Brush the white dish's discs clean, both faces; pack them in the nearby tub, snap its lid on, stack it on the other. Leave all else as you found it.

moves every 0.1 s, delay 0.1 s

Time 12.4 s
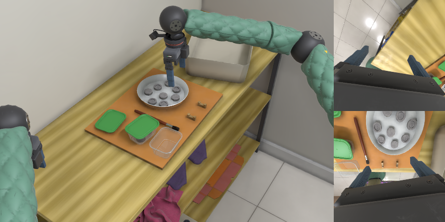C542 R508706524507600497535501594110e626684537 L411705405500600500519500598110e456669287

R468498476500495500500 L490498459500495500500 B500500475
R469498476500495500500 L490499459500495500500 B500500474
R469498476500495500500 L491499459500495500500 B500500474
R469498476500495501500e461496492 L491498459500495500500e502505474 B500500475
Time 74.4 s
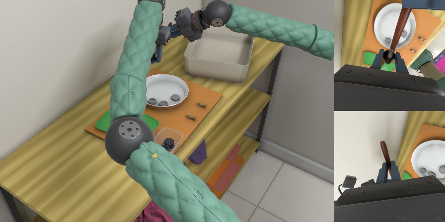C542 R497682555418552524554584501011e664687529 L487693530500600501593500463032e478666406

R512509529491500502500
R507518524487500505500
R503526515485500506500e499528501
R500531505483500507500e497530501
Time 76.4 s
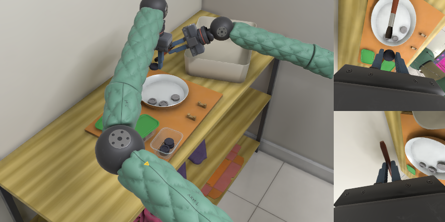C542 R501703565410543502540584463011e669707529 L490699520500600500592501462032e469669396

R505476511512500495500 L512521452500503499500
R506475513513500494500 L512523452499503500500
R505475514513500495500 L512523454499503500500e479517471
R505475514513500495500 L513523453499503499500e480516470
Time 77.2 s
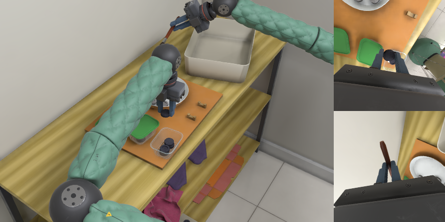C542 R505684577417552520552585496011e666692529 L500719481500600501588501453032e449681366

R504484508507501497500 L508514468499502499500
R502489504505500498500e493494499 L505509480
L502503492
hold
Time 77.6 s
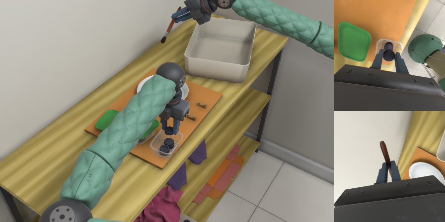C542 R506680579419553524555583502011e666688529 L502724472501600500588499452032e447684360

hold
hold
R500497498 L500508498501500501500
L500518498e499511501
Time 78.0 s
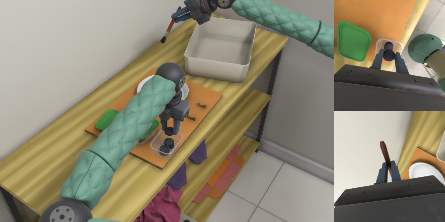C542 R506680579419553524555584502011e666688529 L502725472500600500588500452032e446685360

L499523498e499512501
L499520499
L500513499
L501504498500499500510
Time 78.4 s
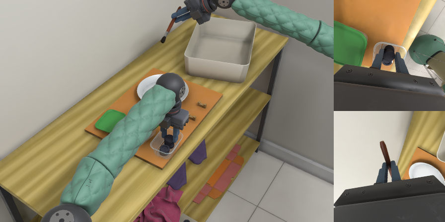C542 R506680579419553524555583502011e666688529 L502734472500600500588500452032e446688359

L500499498
hold
hold
L500497499
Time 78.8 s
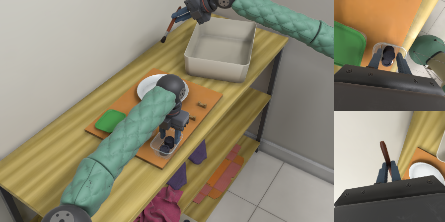C542 R506679579419553524555584502011e666688529 L502734472500600500588500453042e446688359

L500488499
L501477501
L502468510500495500500
L503467523500490500500
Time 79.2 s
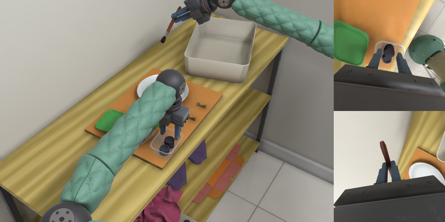C542 R506679579419553524555584502011e666688529 L502726474500600500589500455042e447685361

L503479537500484500500e516489536
L504494547501479500500e520493543
L504501551501477500500
L504502552501477500500
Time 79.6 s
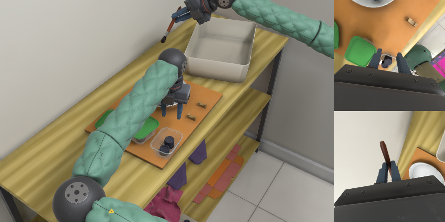C542 R506680580419553524555584502011e666688529 L504721493500600500598500481042e454680377

L504502552501477501500
L504502552501477501500
L504502552501477500500
L503503550501478500500e535504548
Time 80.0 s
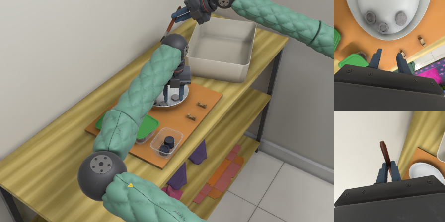C542 R506680579419553524555584502011e666688529 L506722515500600500599500515042e466680395

R500498498 L503510546501480500500e534506543
L503517540501482501500
L502523524501488501500
L500522509501495500500
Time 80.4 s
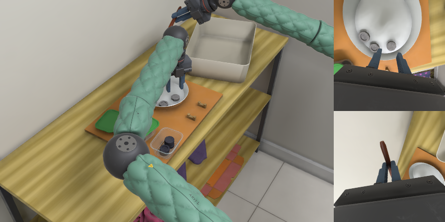C542 R506680580419553524555584502011e666688529 L507729532499600500592501539042e477682408

L498513501
hold
L501499499
hold
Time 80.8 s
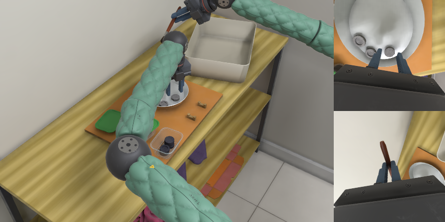C542 R506679579419553524555584502011e666688529 L507733533500600500592500540042e477685409

hold
hold
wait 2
L500499499
hold
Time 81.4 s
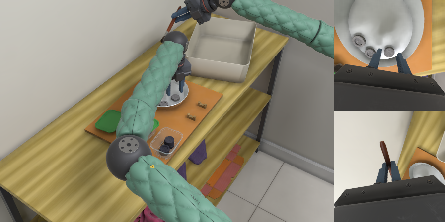C542 R506680579419553524555584502011e666688529 L507733533500600501592500540042e477685409

hold
L500498498
L500503497
L500513497
L500516497
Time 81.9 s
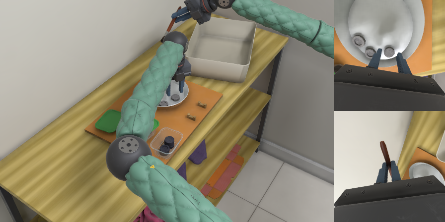C542 R506679579419553524555584502011e666688529 L507735533500600501592500540042e476686409

L500508498
L500500498500500500494
L500498498
hold
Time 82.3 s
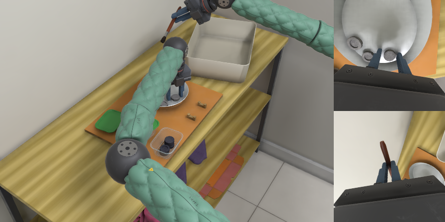C542 R506680579419553524555584502011e666688529 L507739532500600500592500540042e476688408

L499498499500500500494
hold
L500498499500500500494
hold
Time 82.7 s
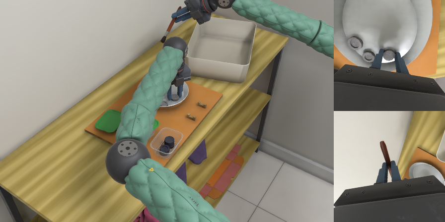C542 R506680579419553524555584502011e666688529 L507739532500600500592500540032e476688409

hold
L500493498e507498508
L500484498
L498471498500502500500
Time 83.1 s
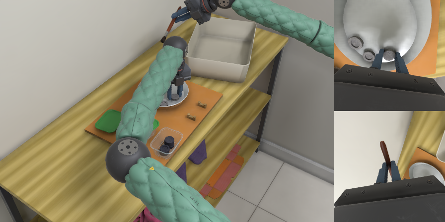C542 R506680580419553524555584502011e666688529 L507736532500600500592500540032e476685408

L494461498500507500500
L488455497500514500500
L482453496500521500500e507483504
L478456496500526500500e507483503
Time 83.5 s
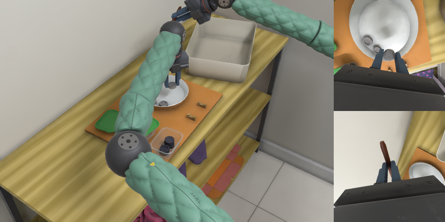C542 R506679579419553524555584502011e666688529 L502719532500600500598500521032e477678407

L477455496500527500500e508484504
R499498495 L477457496500527500500e509487505
R496498488 L477456496500527500500e510487505
R492498479 L480464496500523501500e511489508
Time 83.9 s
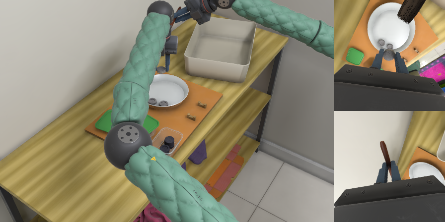C542 R505680578419553524555584502011e666688529 L492701531500600500598500481032e478669406

R489499471 L485470496500518501500
R489499471 L491482497500511500500
R491499477 L496492498500505500500
R494499485
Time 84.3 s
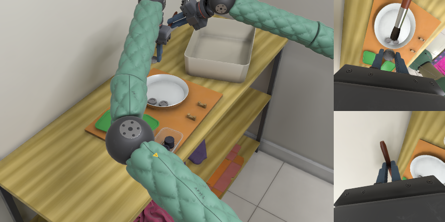C542 R501680567419553524555584502011e664687529 L487693530500600500593500464032e479666406

hold
R500498497
hold
R500498498501500501500 L500498498
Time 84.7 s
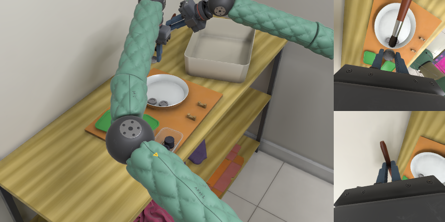C542 R501680566419553524555584502011e664687529 L488693530499600500593500463032e479666406

hold
hold
R494500489
R488503479499499499500e485503500
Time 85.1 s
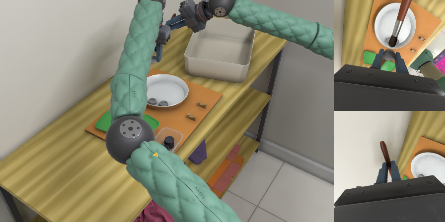C542 R500680565418552524554584502011e664688529 L487693530499600500593500464032e479666406

R485505470e484502500
R488505470e487503500
R498504489e494507500
R508501510e500506500
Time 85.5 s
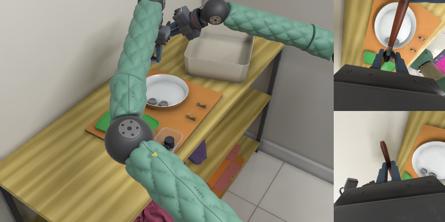C542 R495682555418553523554584501011e661687529 L487693530500600500593500464032e479665406

R507500503e499504500
R500499486e494502500
R502499492e497502500
R509500513501499499500
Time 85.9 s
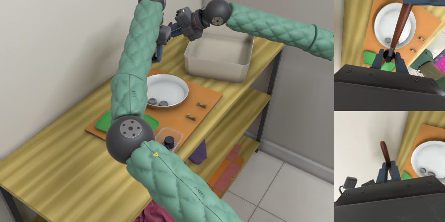C542 R497682555418552523554584501011e663687529 L488693530500600500593500464032e479666406

R513506528495500502500
R509513528489500504500 L501497499500500500500
R505523520486500505500
R501529510484500506500
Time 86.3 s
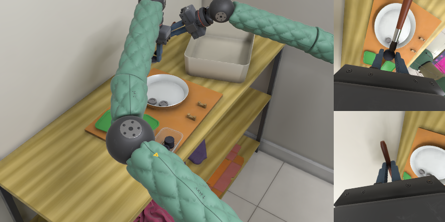C542 R501688565415551515550586489011e666694529 L488693530500600500593500464032e479666406

R498533501483501507500e499532500
R496532495483501507500e496530500 L500499498
R493524487484500507500
R490516480485500506500
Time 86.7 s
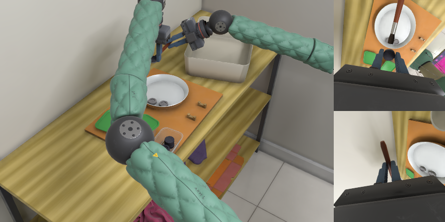C542 R499702564410544503541585467011e667706529 L487693530500600500593500464032e479666406

R488502471491500504500
R489495469
R498492489
R507494510
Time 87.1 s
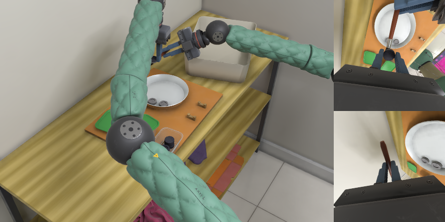C542 R495702555409542501538584461011e666707529 L487692530500600500593500464032e479666406

R507497503e499506499
R500498485e496501500
R502496491
R509498512 L500501496
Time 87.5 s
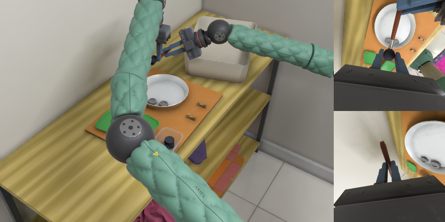C542 R497703555409542501538584462011e668706529 L488693530500600500593500464032e479666406

R511501524 L502503488
R508507523 L504511475500501500500
R504499515503500499500 L504517461500502500500e472514473
R502488508508500497500 L506520451500503499500e468515466
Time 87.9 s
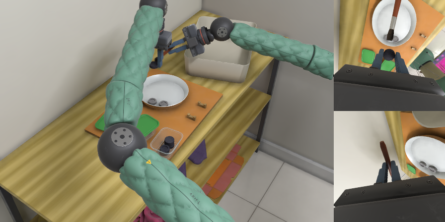C542 R500704564409542500539584462011e669709529 L489697521499600500593501462032e471668398

R503477507511500496500 L508522445500503499500e468518463
R503476508512500495500 L509522446500503499500e472521465
R504475510513500494500 L509522448500503499500e475520466
R504474510514500494500 L508524447499503499500e476520463
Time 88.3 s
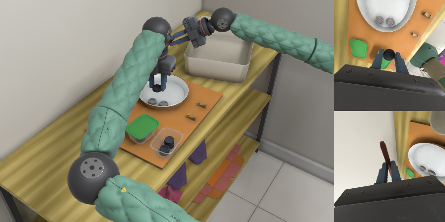C542 R502695568412547508545587477011e668700529 L492707499499600501591501458032e457674379

R503475509513501495500 L508524447499503499500e479520465
R503475509513501495500 L508523446e480519463
R504475509513500495500 L508522446500502500500e482519463
R504476508512500495500 L508522449500503500500e485517465
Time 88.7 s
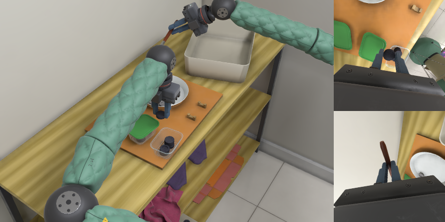C542 R503685573416551518551586494011e666692529 L496718477500600501589501455032e447681361

R503483506509500496500 L507518458
R501487504507500498500 L505512469499502499500
R501493502 L503506484
hold
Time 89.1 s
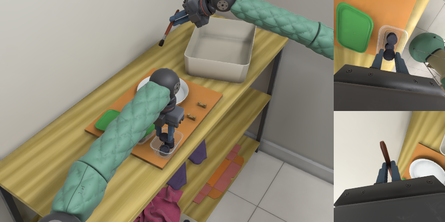C542 R504680575418553523554584502011e665689529 L498724464500600500588500452032e444684351

L500499499
hold
L500500498
L500508497
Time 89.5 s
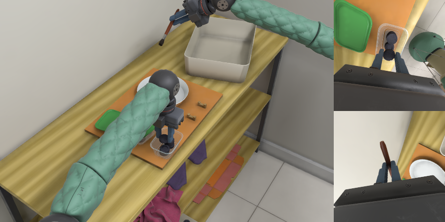C542 R504680575418552523554584502011e665689529 L498724464500600500588500452032e444684351

L500517497501500501500
L500521498
L500519498
L499513498
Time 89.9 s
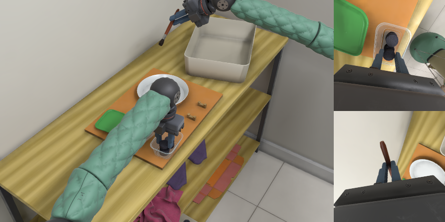C542 R504680575418552523554584502011e665689529 L498732463499600500588501452032e443689350

L500504499500500500510
L500499499
hold
hold
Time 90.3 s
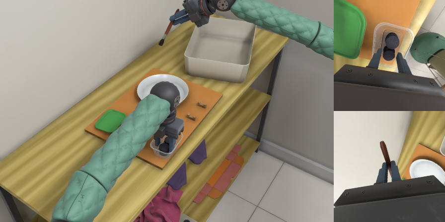C542 R504680575418552523554584502011e665689529 L498734463499600500588501452042e443690350

L500497499
L500487499e501495503
L500475501e502490505
L498467512e505487514
L495469526e509490527
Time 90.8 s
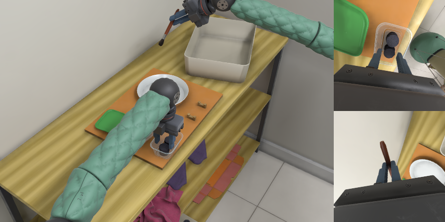C542 R504680575418552523554584502011e666689529 L497727464499600501588501452042e444685352

L492480541e513493538
L491495550500499500500e516500545
L490501554e518503547
L489502554e520503547
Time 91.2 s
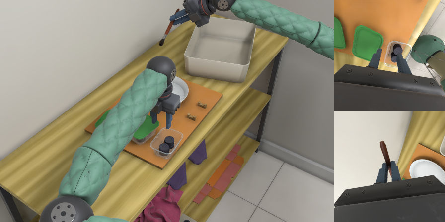C542 R504680575418552523554584502011e665689529 L494721483500600500588500453042e450682368

L489502552
L489502553
L490502553501499500500
L490503553e531504549
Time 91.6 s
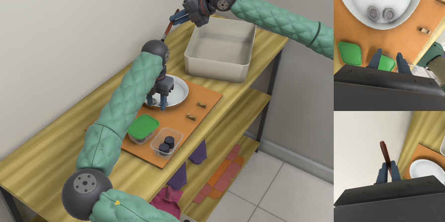C542 R504680575418552523554584502011e665688529 L489722506500600500588500453042e460683386

L490509549e532506548
L491516542e530510542
L494523527e521517529
L497523512e512519518
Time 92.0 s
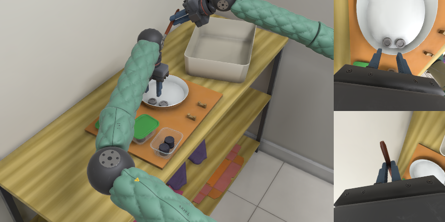C542 R504680575418552523554584502011e665688529 L486728526500600500589499454042e470685401

L498514501e506512510
Le505509508
L500498498
hold
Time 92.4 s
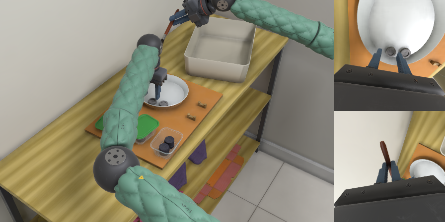C542 R504680575418552523554584502011e666688529 L485733528500600500589500454042e469687401

hold
hold
L501509499500497500500
L502518499500494500500
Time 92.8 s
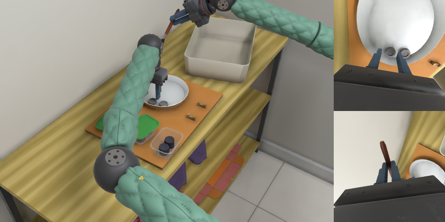C542 R504680575418552523554584502011e665688529 L485733528500600500589500454042e469688401

L502515499
L501505499500498500500
hold
hold
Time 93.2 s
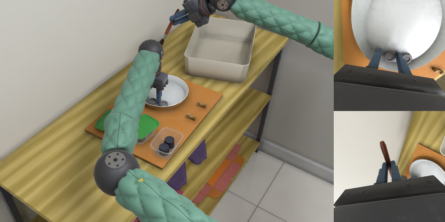C542 R504680575418552523554584502011e665688529 L486739528500600500591500459042e469690401

L500498498500500500494
hold
hold
L500499499500500500494
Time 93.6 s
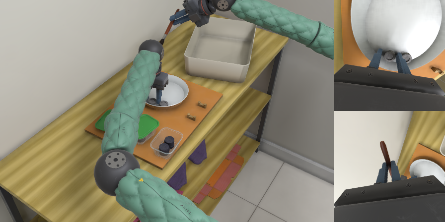C542 R504680575418552523554584502011e665688529 L486739528500600500591500459036e469690401

hold
L500498499500500500494
hold
hold
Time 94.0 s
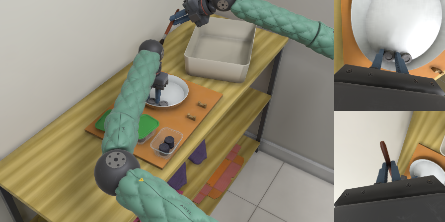C542 R504680575418552523554584502011e665688529 L486739528500600500591500459032e470690402

L500497498
L500487498
L500474498e508490509
L501459500e511482510
L502448501501499500500e512478510
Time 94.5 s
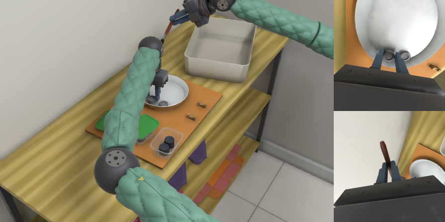C542 R504680575418552523554584502011e665689529 L486732528500600500591500459032e470685402

L503444502500498500500e516476513
R499498496 L503443502500498500500
R496499489 L503445503500498500500
R492498481 L502448503500498500500
